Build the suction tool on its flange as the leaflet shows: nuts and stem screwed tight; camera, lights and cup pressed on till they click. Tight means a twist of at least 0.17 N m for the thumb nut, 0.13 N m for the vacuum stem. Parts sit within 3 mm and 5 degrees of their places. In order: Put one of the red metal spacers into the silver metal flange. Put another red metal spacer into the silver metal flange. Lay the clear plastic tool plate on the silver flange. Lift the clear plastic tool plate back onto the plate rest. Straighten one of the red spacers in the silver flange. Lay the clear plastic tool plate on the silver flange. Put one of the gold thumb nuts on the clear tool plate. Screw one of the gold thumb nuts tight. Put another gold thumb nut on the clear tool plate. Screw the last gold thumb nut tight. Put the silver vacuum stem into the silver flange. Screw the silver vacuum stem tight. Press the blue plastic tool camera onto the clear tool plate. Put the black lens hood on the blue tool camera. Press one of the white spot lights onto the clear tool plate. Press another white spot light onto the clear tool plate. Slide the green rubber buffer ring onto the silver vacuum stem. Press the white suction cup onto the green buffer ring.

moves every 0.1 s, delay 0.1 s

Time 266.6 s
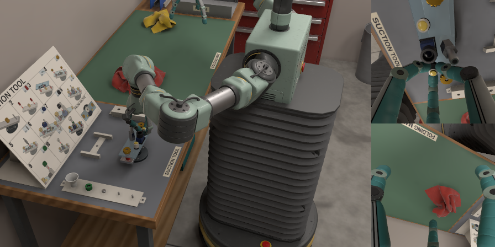C538 R503681658500600500464500407142t500418647i571541647m429541647e547647705 L462724525500600501400500493011t500513646i511494647m488493646e493664461

hold
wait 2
L501502500
L501505500
L501508500i488507493m512506493
L501510500t500490495i487508492m513507492
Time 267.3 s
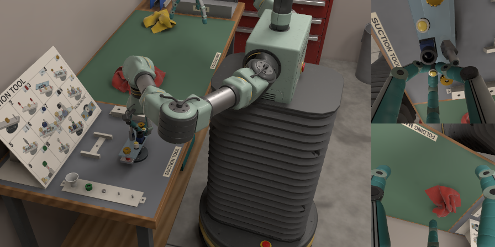C538 R503681658500600500464500407142t500418647i571541647m429541647e547647705 L462724525500600502400500493010t500513646i511494646m488493646e493664461

Lt500489494i485509491m514508491
Li483509490
hold
Lt500489495
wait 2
L502503500
L502500500
L501498500
L501496500
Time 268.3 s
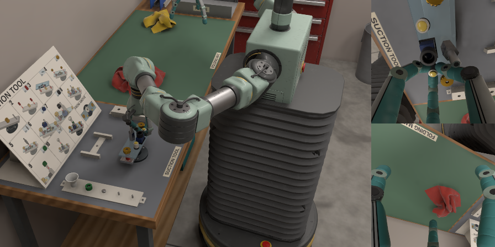C538 R503681658500600500464500407142t500418647i571541647m429541647e547647705 L462725525500600501400500493010t500513645i511494646m489493645e493665461

hold
hold
Lt500490496i485509492m513508493
Lt500489494i484510490m515509491
hold
Lt500490495i485509491m514508492
Lt500488494i484509490m515509491
L501497501
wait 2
Lt500494497i491505495m508504496
L501498500t500501500i499500500m500501500
Lt500502500i501499500m499499500
L502497500t500503500i502499500m498499500
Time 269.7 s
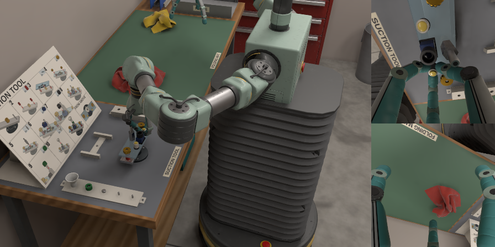C538 R503681658500600500464500407142t500418647i571541647m429541647e547647705 L462724525500600501400500493012t500513646i512493647m488493646e493665461

L502494501t500503500i503498500m497498500
L502489501t500503500i503498500
L501484500t500503500i504498500m498499500
L501479500m498499500
L499471497500497500500t500502500
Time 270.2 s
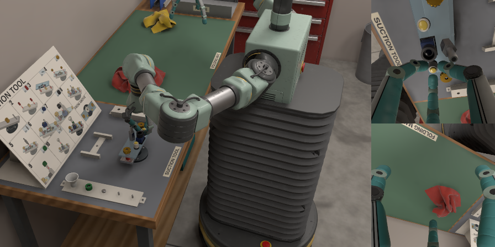C538 R503681658500600500464500407142t500418647i571541647m429541647e547647705 L462721525500600502400500493021t500518646i516491647m484491646e493663461

L495464493500493500500
L484461480500486500500t500501501
L473465468500480500500
L463477456499475500500
L458491450499473499500
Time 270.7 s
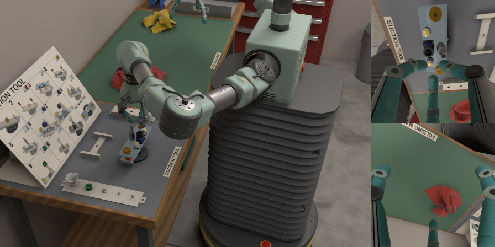C538 R503681658500600500464500407142t500418647i571541647m429541647e547647705 L456707518500600502403500477024t500520647i517490647m483490646e496660459

L455504447499472499500
L455512447499472500500
L456519447498472500500e497504502
L457524448498472501500
L459531451498473501500
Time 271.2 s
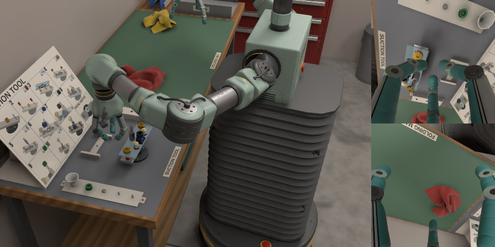C538 R503681658500600500464500407142t500418647i571541647m429541647e547647705 L437710496501600501420502440024t500520647i517490647m483490646e496662459

L462538455498475501500
L469546463499477501500
L477549472499481501500
L486544483499486501500
L493533492499491501500
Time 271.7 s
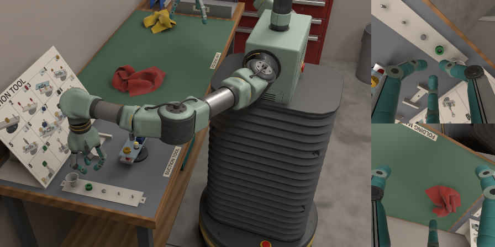C538 R503681658500600500464500407142t500418647i571541647m429541647e548647705 L424726480501600501443501418024t500520647i517490647m483490646e492667462

L498518498
L501507500
hold
L502499501
hold
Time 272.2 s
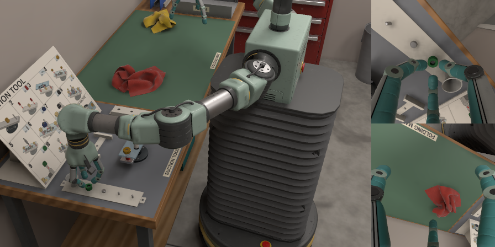C538 R503681658500600500464500407142t500418647i571541647m429541647e548647705 L422735478500600500449500414024t500520647i517490647m483490646e490670462

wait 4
L501497502
hold
hold
L502502500t500503500i503498500m497498501
L502506500
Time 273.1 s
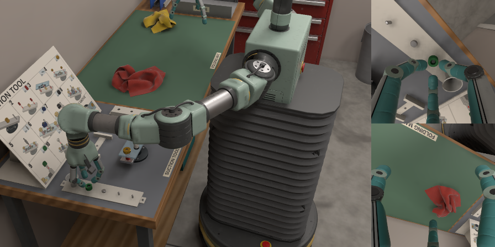C538 R503681658500600500464500407142t500418647i571541647m429541647e548647705 L421735478500600500449500414024t500520647i517490647m483490646e490670462

L502511499
L502513500
L502511500m499500500
L502508500
L501503500
